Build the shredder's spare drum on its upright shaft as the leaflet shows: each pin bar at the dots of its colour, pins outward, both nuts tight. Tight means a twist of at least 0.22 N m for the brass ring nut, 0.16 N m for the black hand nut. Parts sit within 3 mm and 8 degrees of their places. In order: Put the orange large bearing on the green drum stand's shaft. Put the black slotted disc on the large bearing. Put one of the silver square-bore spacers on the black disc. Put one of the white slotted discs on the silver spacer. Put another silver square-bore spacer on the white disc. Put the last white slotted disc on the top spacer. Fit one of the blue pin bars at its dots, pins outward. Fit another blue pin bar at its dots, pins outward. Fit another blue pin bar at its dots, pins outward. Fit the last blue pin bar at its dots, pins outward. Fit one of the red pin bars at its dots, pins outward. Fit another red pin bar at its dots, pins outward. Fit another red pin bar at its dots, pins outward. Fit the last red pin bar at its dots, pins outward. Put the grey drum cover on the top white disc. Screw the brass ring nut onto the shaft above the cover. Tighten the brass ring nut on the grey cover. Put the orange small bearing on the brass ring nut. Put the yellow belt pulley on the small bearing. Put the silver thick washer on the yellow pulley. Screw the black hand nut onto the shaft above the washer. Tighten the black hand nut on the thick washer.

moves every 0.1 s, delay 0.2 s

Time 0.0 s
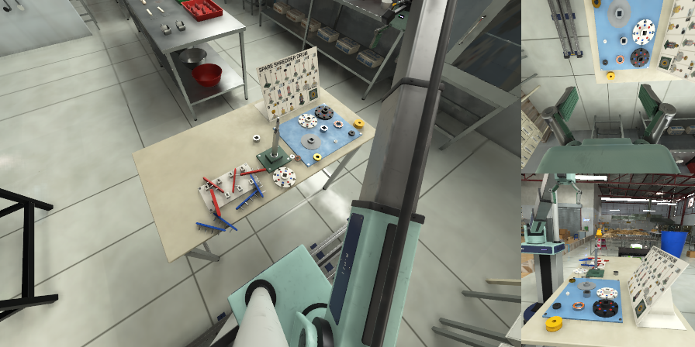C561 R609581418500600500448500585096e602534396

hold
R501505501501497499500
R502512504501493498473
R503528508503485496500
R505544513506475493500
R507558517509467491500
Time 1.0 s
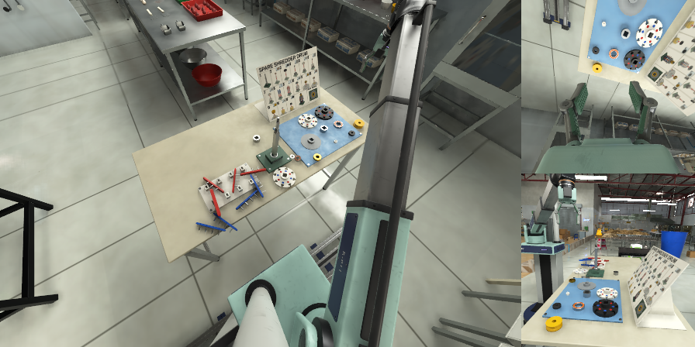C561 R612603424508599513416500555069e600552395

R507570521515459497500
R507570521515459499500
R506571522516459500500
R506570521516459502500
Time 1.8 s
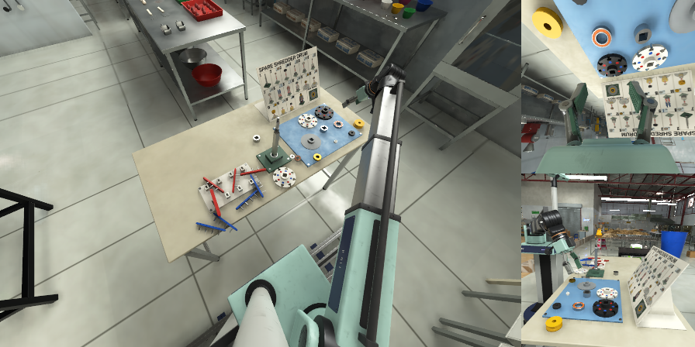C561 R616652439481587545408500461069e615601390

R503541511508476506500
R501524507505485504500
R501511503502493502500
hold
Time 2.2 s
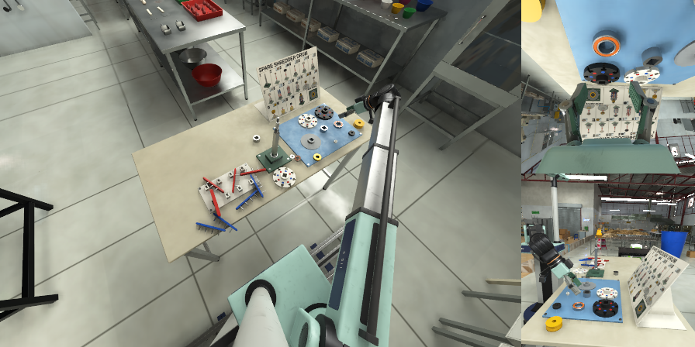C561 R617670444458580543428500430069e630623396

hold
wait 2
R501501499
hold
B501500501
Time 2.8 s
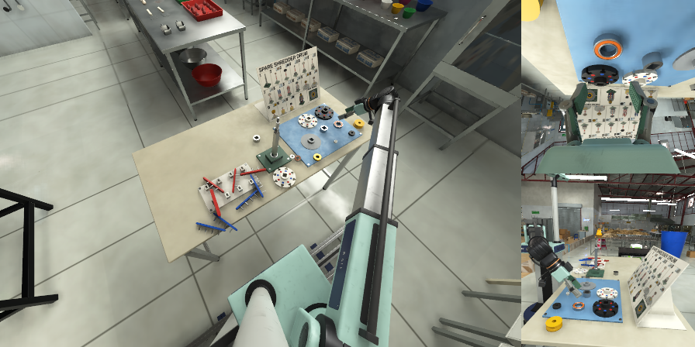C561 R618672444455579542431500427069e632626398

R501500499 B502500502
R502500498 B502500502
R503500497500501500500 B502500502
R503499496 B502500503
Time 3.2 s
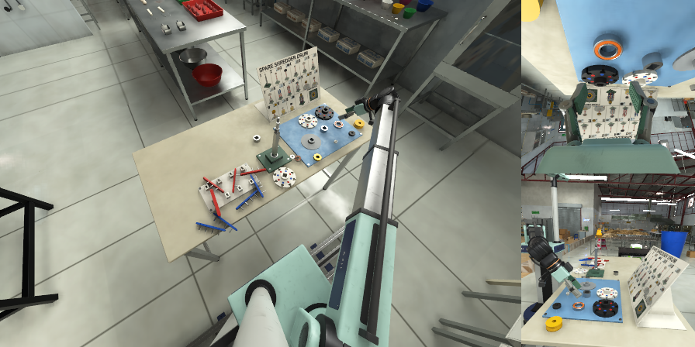C561 R618672444455579542431500427069e632627398

R504500496 B502500503
R504500496500501500500 B502500503
R505500495 B503500504
R505500495500501500500 B504500504
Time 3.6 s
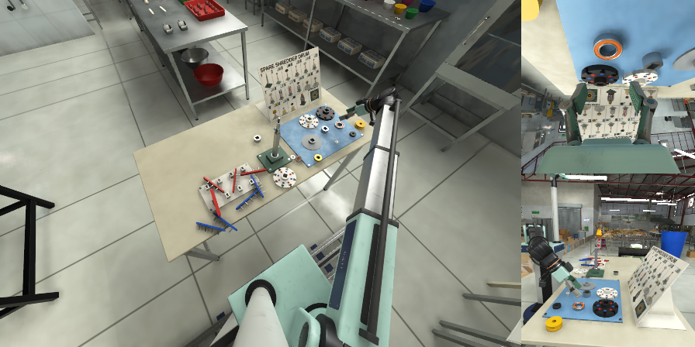C561 R619672443456579543431500428069e633626396

R506500494500501500500 B504500504
R506500494 B504500505
R506500493500501500500 B504500506
R507500492500502500500 B505500506
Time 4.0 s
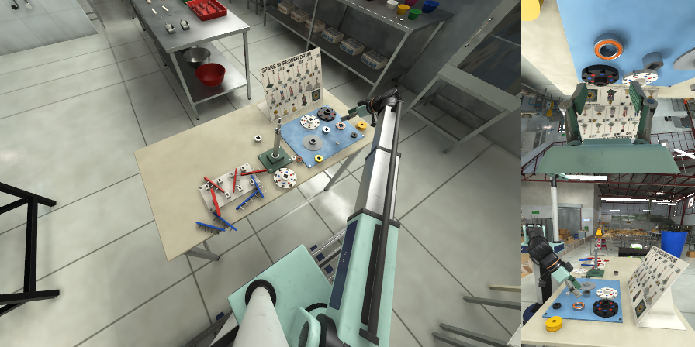C561 R621673441456579543430500428069e635627394

R508500491 B505500506
R508500491500502500500 B506500506
R507500491 B506500507
R508500491500502500500 B506500507
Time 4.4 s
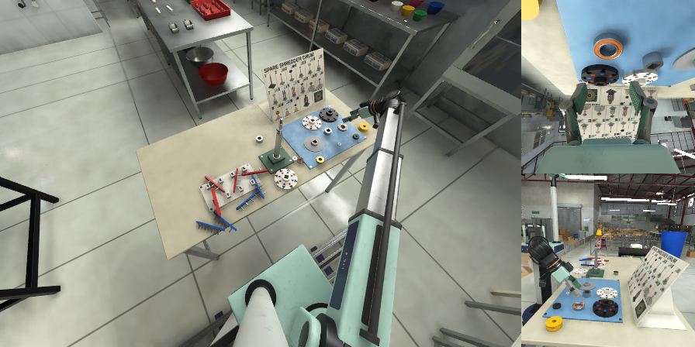C561 R624673438457579544429500430069e637627391

R508500490500502500500 B506500507
R509500489500502500500 B507499508
R509500489500502500500 B507499509
R510500488500502500500 B507500509
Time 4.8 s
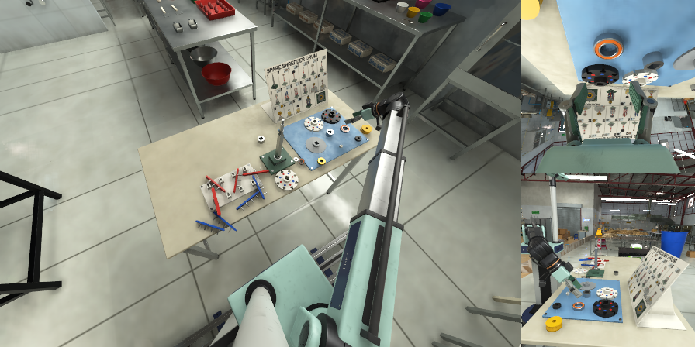C561 R627671437457579545428500431069e639625389

R509500488499502500500 B508500509
R510500487500503500500 B508499509
R510500487 B509499509
R509500486500503500500 B509500510
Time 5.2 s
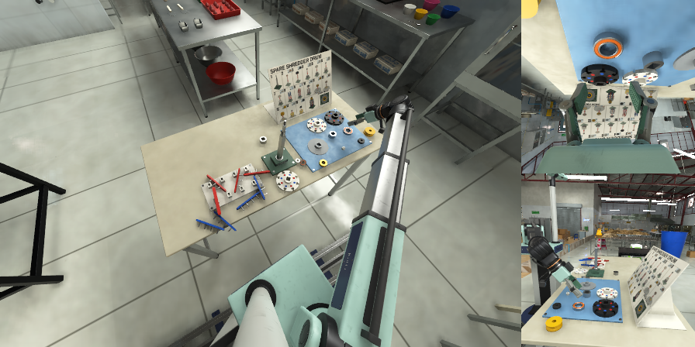C561 R630671433458579546426500433069e641625385

R510501487 B509499510
R511500485500503500500 B509499510
R512499484500503500500 B510499511
R510501485500503500500 B510499512
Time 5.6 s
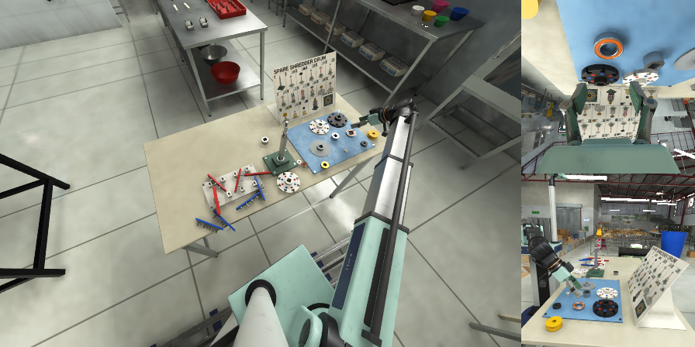C561 R631670427460579547424500435069e642624379

R510500484500503500500 B510499512
R510500484500503500500 B510498512
R511500483500503500500 B511498512
R512500483500503500500 B512499512
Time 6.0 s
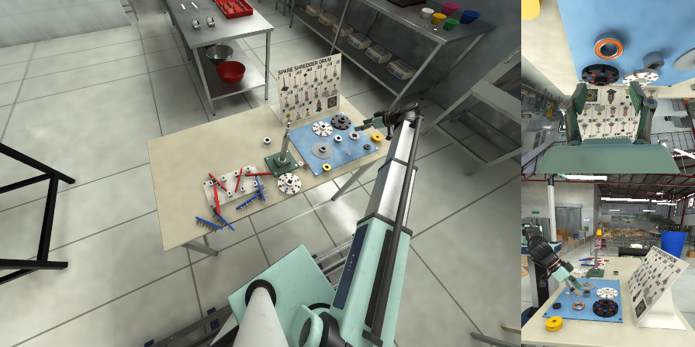C561 R637675422462579548422500438069e645629374

R511501483500503500500 B512499512
R510500482500503500500 B511498513
R510499481500503500500 B512497513
R510500481500504500500 B512497514
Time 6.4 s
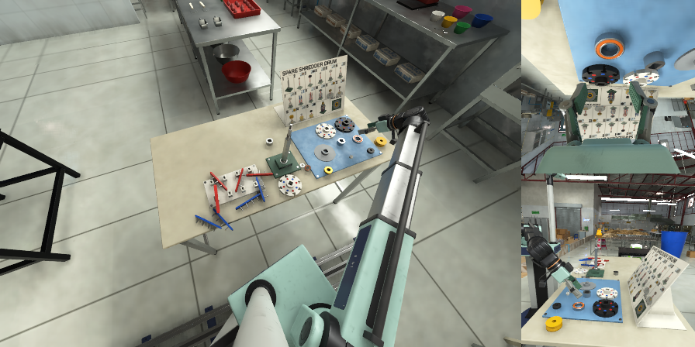C559 R640670420464579550419500442069e647624370

R511501481500504500500 B513498514
R510500481500504500500 B513498514
R510500481499503500500 B513497514
R510500479500503500500 B513497514
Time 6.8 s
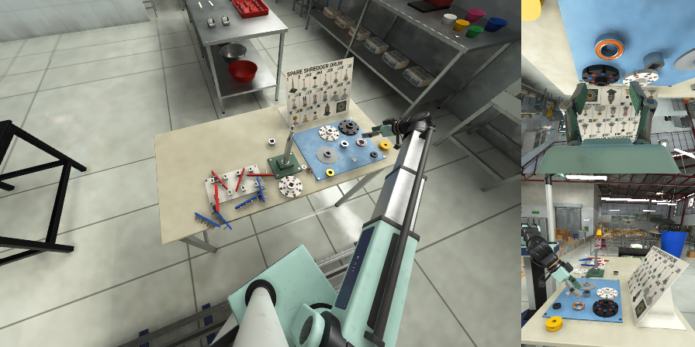C561 R642675411465579551417500444069e648629361

R509500480500504500500 B513496515
R509500480500504500500 B514496515
R509499479500504500500 B514497515
R509501480500504500500 B514496515
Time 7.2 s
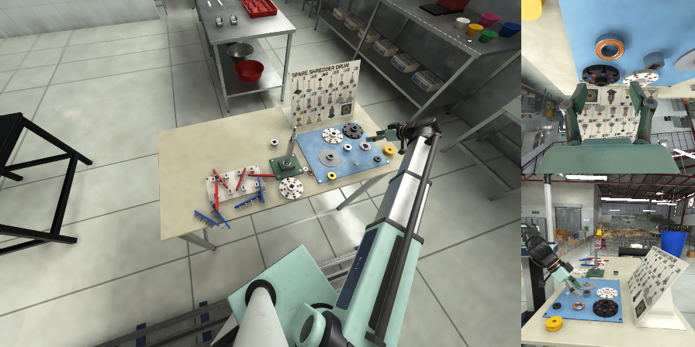C560 R648674407467579552415500447069e652628357

R508500478500504500500 B514496516
R508499478500504500500 B515496516
R508501480500504500500 B515495516
R509500478500504500500 B515494516
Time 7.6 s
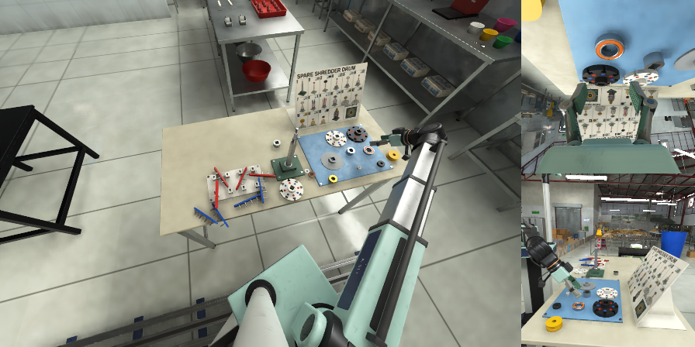C560 R650671400470579554413500452069e651626350

R508500478500504500500 B515495516
R506500479500504500500 B515495516
R506500479499504500500 B515494516
R507499477500504500500 B515494517
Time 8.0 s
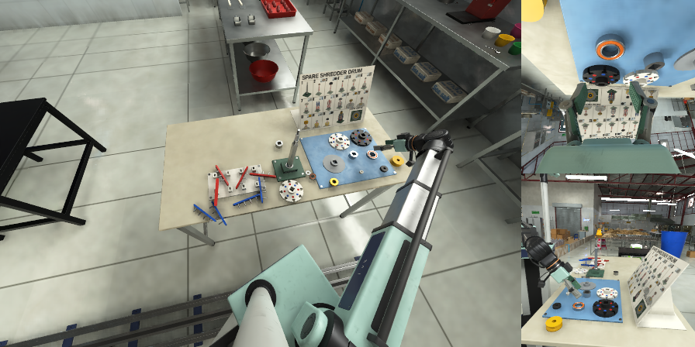C561 R650673387473579556410500457069e649627337

R507500479500504500500 B515494517
R505500479500504500500 B515494517
R505500478500505500500 B516493517
R505500478500505500500 B516493517
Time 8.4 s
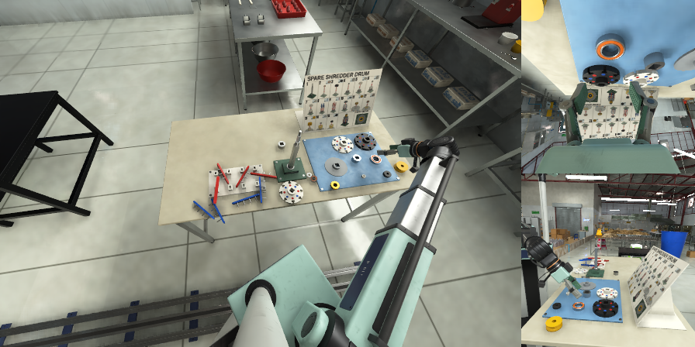C560 R656674382476579557408500461069e653628331

R505500478500505500500 B516493517
R504500480500504500500 B515492517
R504500479500504500500 B515492518
R505500479500504500500 B515492518
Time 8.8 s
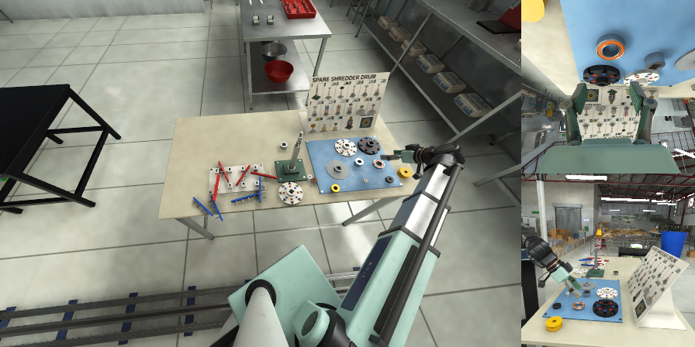C561 R655674374479579558406500466069e649628323

R504501480499504500500 B516492517
R503500479500505500500 B516492517
R503501480500505500500 B515491518
R502499479500505500500 B515491518
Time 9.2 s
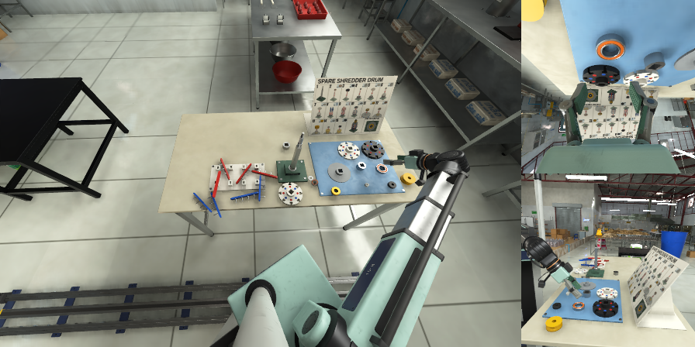C561 R664674368480579558405500468069e658628317

R502499480500504500500 B515491518
R502500481500504500500 B515490518
R502500480500504500500 B515490517
R502500480500505500500 B515491517
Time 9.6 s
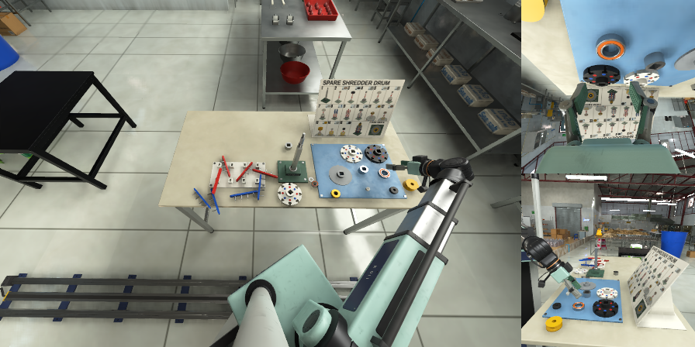C561 R659674359485579560403500477069e648628308

R502501481500505500500 B515490518
R501500481500505500500 B514489518
R501500481500504500500 B514490518
R500500483500504500500 B514490517
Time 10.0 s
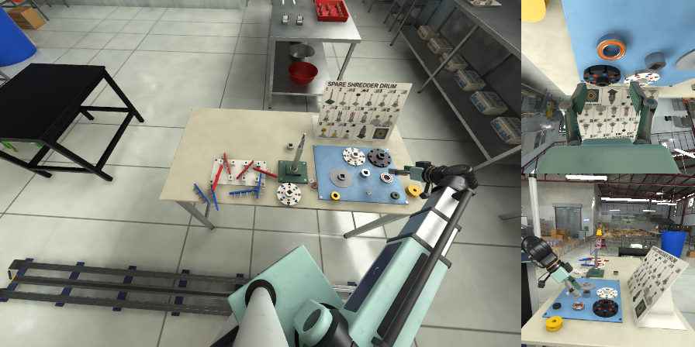C561 R661674350489579561402500482069e649628299

R500500484499504500500 B514489517
R501499482500505500500 B514489518
R500500483500505500500 B514489518
R500500483500505500500 B513489517
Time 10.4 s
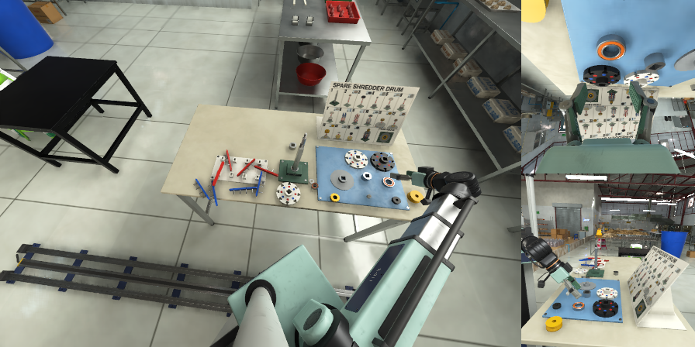C560 R661674350492579561401500487069e647628299

R500500484500504500500 B513489517
R500500485500504500500 B513489517
R499501485500504500500 B513489517
R499500484500505500500 B512489517
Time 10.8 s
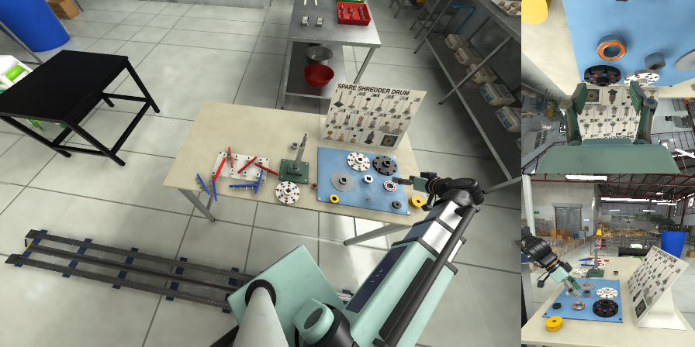C561 R660673341495579562400500492069e644627290

R499500485500504500500 B512488517
R499500486500504500500 B512488517
R500501486500504500500 B512488517
R499500486500504500500 B511489516
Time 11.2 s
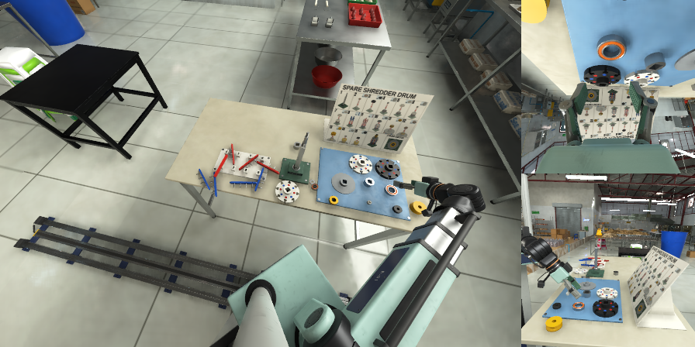C561 R658675334498579562400500498069e639629284

R499500486500504500500 B511489516
R499500487500504500500 B511489516
R500500488500505500500 B510488516
R499500488500505500500 B510488516
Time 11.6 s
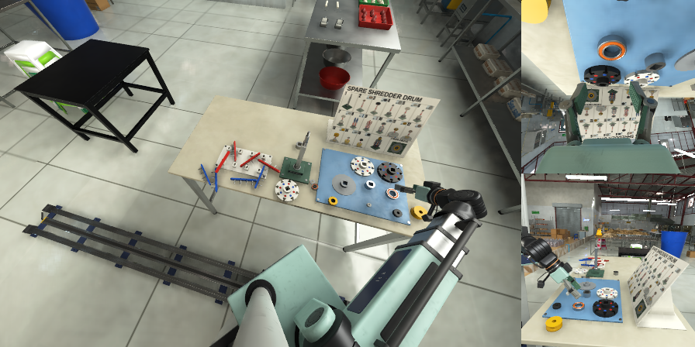C562 R662674331500579562400500500069e642628280

R499500488500504500500 B510489516
R499501489499504500500 B509489516
R499500489500504500500 B509489515
R499499489500504500500 B509489515
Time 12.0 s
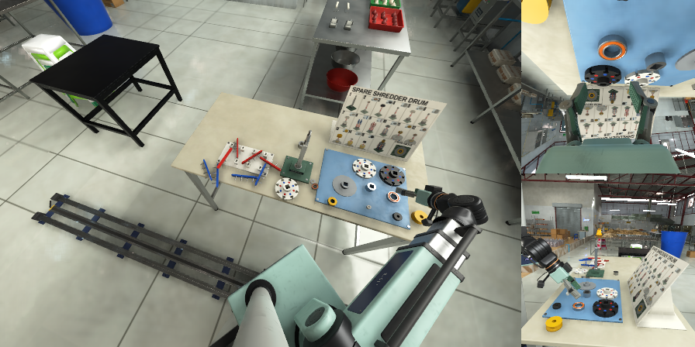C561 R660672325505579562400500508069e636625276

R500500490500504500500 B509488515
R499500489 B508489514
R499500490500503500500 B508489514
R499500491500504500500 B508489514
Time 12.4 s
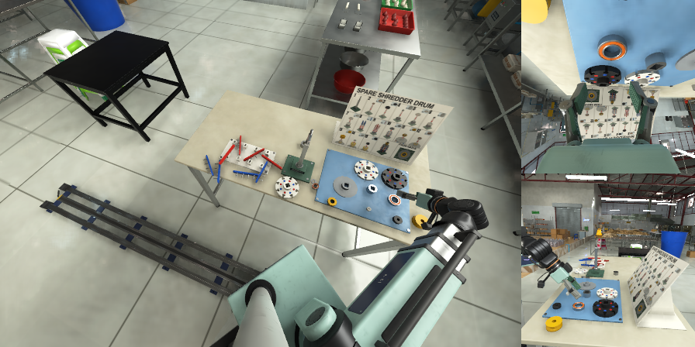C561 R660675320508579561401500513069e635628271

R499500491500504500500 B508489514
R500500491500504500500 B507490514
R499500491500503500500 B507490514
R499500492500503500500 B507490513
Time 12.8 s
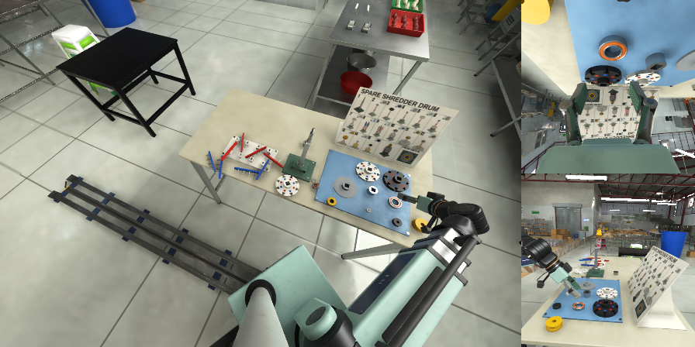C561 R657675315510579561401500517069e631628267

R500500492500503500500 B506490512
R500500492500503500500 B506490512
R499500492500503500500 B506491513
R500501493500503500500 B506491512
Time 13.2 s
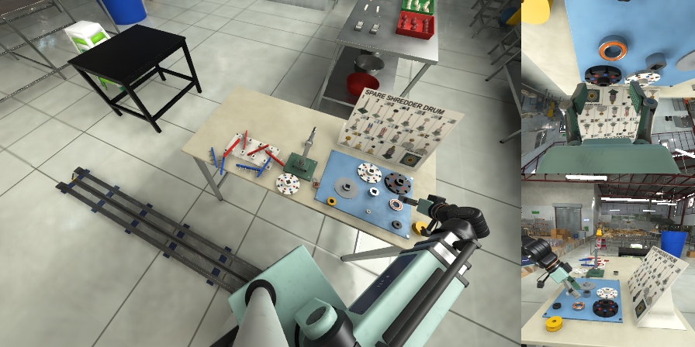C561 R657674315513579560402500521069e629628267

R500500493500503500500 B505491512
R500500493500503500500 B505491511
R500500493500503500500 B505491511
R500500494500503500500 B505491511
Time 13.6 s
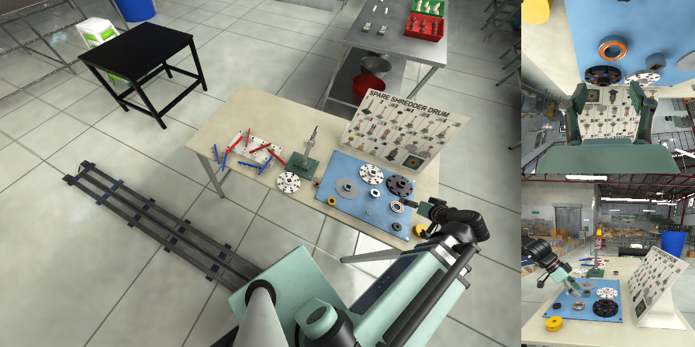C560 R659674315515579560403500524069e630628267

R500500494500503500500 B505492511
R500500495500503500500 B504492510
R500500495500503500500 B503493510
R500499494 B504493509
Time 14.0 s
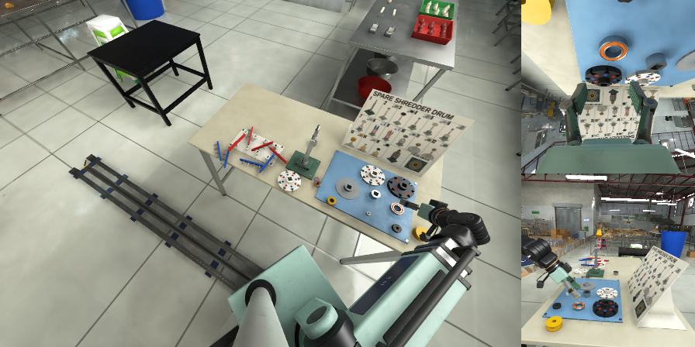C560 R657672311518579559404500529069e626626264

R500500495499502500500 B504493509
R500500495500502500500 B503493509
R500500495500502500500 B503493509
R500500496500502500500 B503494508
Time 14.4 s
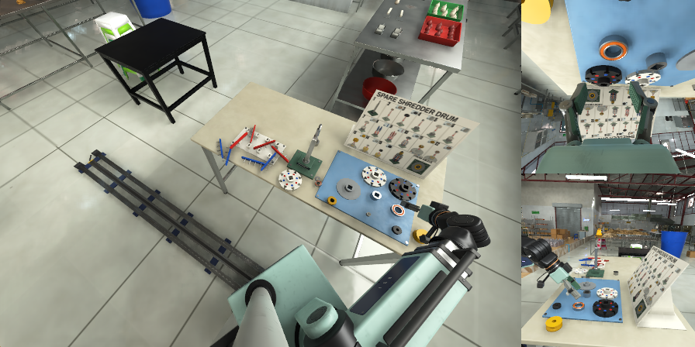C561 R655674309519579559405500532069e623628263

R501501496500502500500 B503494507
R500500496500502500500 B503494507
R500500496500502500500 B503495507
R501500497500502500500 B502495507
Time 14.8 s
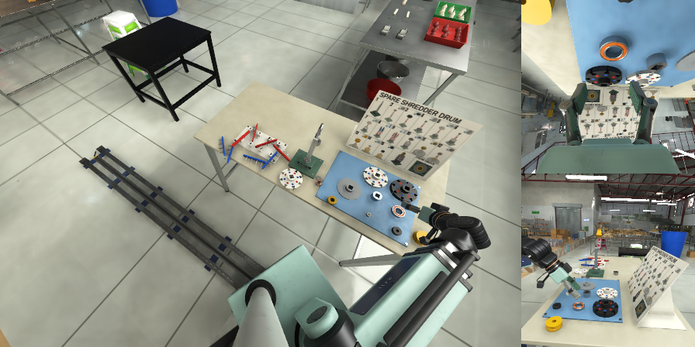C560 R663674309521579558406500534069e630627263

R500500497500502500500 B502495506
R500499496 B502495506
R501501498500501500500 B502496506
R499499497500501500500 B502496505
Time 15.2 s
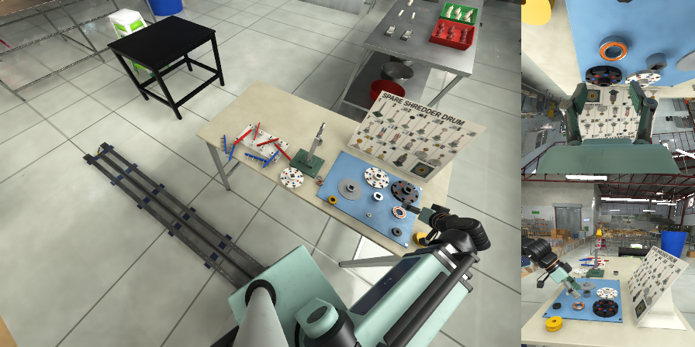C561 R655677303523579557407500537069e621630258

R500501498500502500500 B501496505
R500500497 B501497504
R500500498 B501497504
R501500498 B501497504
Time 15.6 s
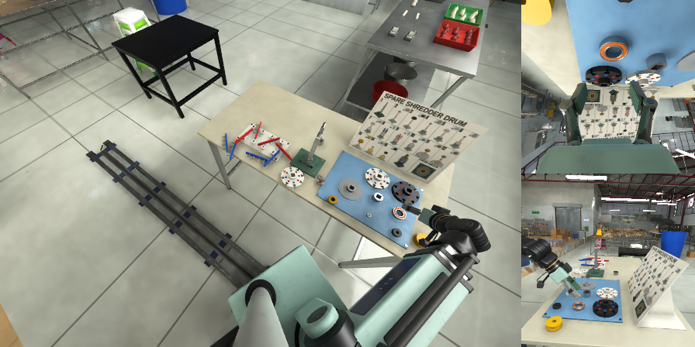C561 R659673306522579557407500537069e625627261

R501500498500501500500 B502498503
R500500499 B501498503
R500500499 B500498502
B501498502
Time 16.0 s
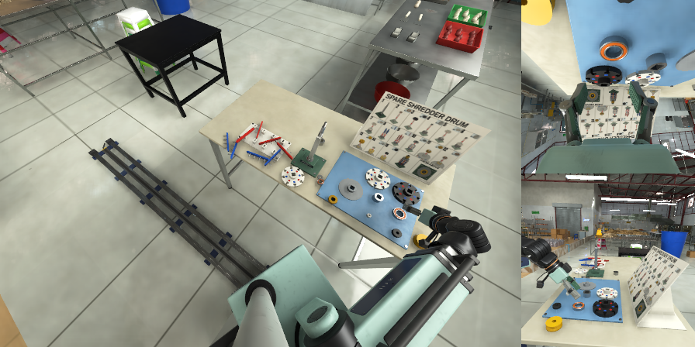C561 R660677304523579558407500537069e626631259

hold
B500499501
R500500499500501500500
B501500501
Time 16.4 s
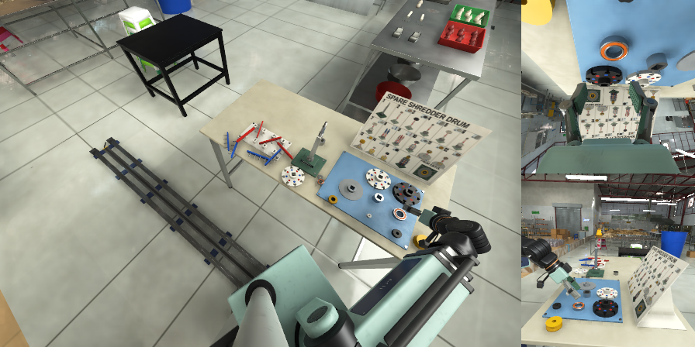C561 R657669303524579557408500539069e622623257

hold
hold
hold
hold
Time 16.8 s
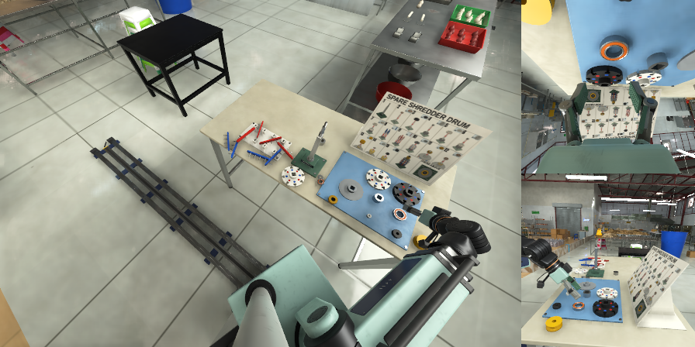C561 R657669303524579557408500540069e622623257

hold
hold
R499503501
R498507502
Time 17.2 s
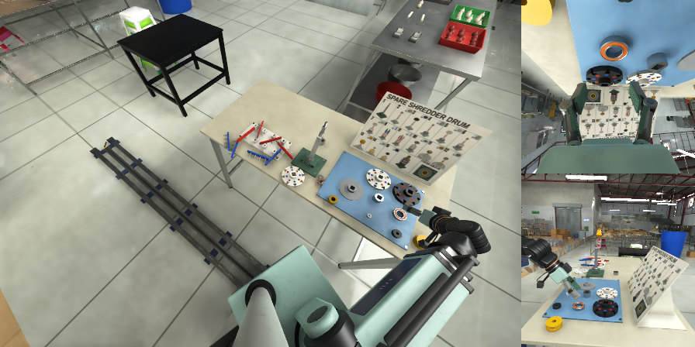C561 R657669303524579557408500540069e622623258

R496513503
R494518504500499500500
R494524504
R494528504
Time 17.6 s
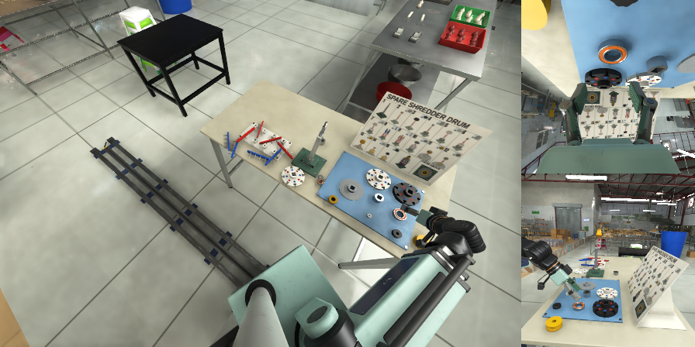C561 R657672303524579557408500540069e622624258

R496529503
R498528502
R499522500
R500514500
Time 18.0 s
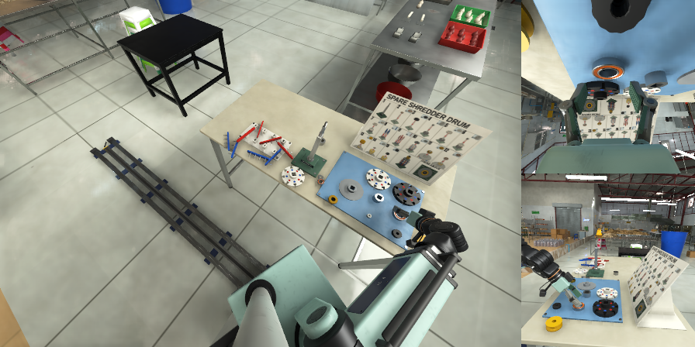C561 R655682305524579557408500539069e620632259

R500507499
hold
hold
R500500500500499499460
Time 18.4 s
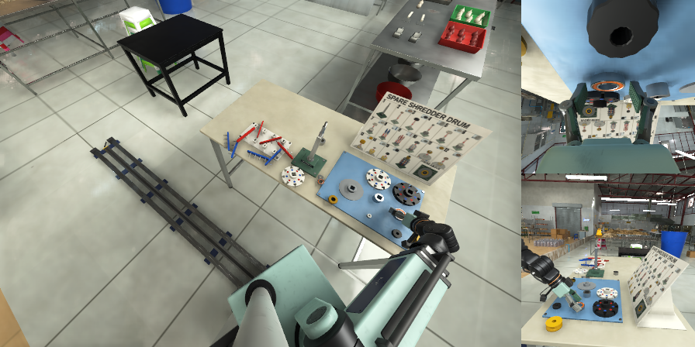C561 R655686305524579557408500539069e621636259

R500500500500499499460
R500500500500500500460
R500500500500500500460
R500500501500500500490
R500500501500500500490
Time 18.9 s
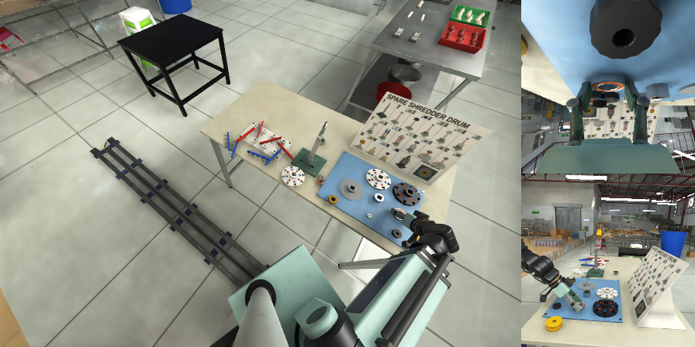C561 R655686304524579557408500538055e620636259

R500500500500500500490
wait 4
R500494500
R499486501
R497473504
R492462509500499500500
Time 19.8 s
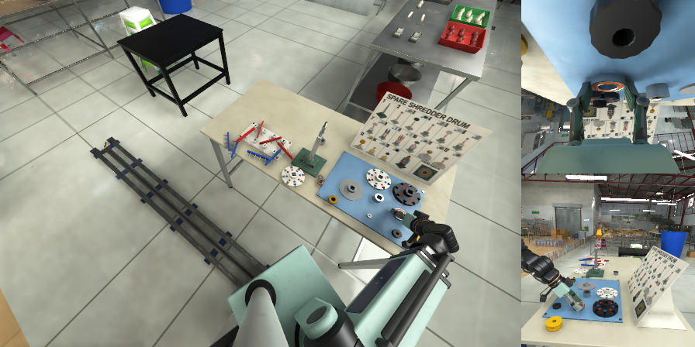C561 R655686304524579557408500538055e620636259

R482455519500498500500
R472451530500496500500
R464450539500495500500
R460449543500495500500
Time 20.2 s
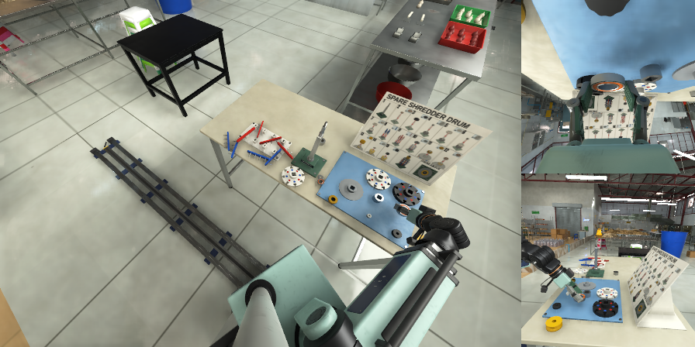C561 R652675307523579557407500538055e618627261

R459449544501495500500
R459449544501495500500
R459450545501494501500
R459450545501494501500
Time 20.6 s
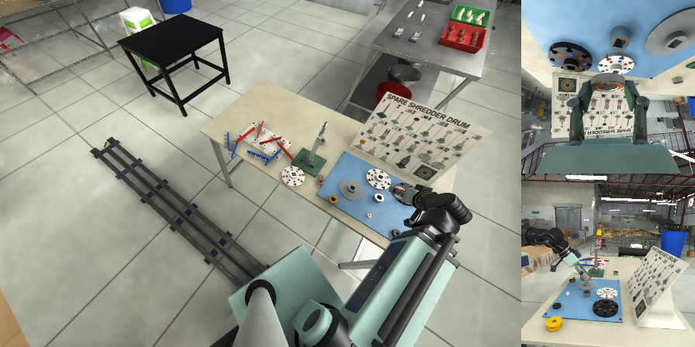C561 R639657321520579557405501532055e609613272

R459450545501494500500
R459449544501495500500
R459449544501495500500
R459449545501495501500
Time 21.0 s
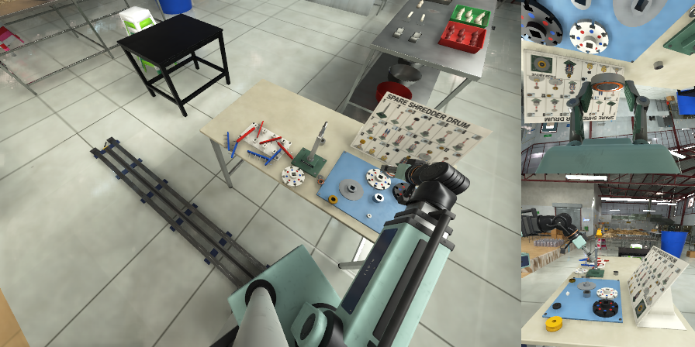C561 R625640337516579559404501526055e600599284

R459449545501494501500
R458450545500494500500
R457454543500495500500
R453460540501496500500
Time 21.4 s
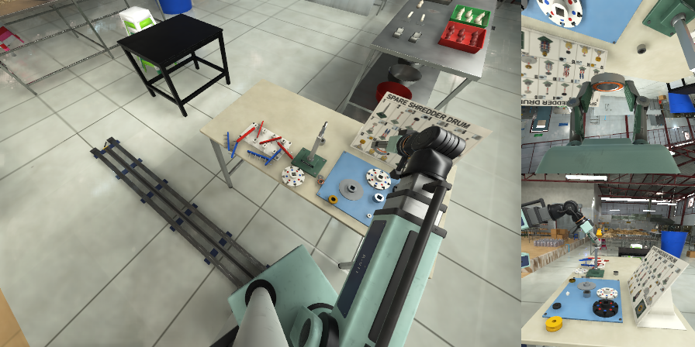C561 R611622352513579560402500521055e592584297

R448471535501496500500
R442483530
R436496525
R432506521500499501500
